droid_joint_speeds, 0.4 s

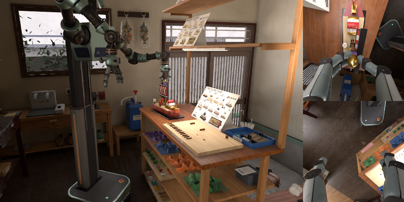R joints -28 137 122 116 -43 -58, 410 -360 423, 0 0 -100, 0 100 0, 126, tips 0 -75 146, 12 74 147, -12 74 147. L joints 4 57 97 57 -98 54, 431 499 312, 0 1 -100, -67 -74 0, 14, tips 0 17 145, 12 -11 146, -12 -17 147. Torso joints 941. Base. Camera 1013 -1340 593, -35 91 -24, 93 36 -1

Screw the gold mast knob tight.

[0.00, 0.00, 0.00, 0.00, 0.00, 0.00, 0.00, 0.000, 0.000, 0.000, 0.000, 0.000, 0.000, 0.000, 0.000, 0.000, -0.02, 0.03, 0.00, 0.03, 0.03, -2.16, 1.00, 0.000, 0.000, 0.000, 0.000, 0.000, 0.000, 0.000, 0.000, 0.000, 0.000, 0.000, 0.000, 0.000]
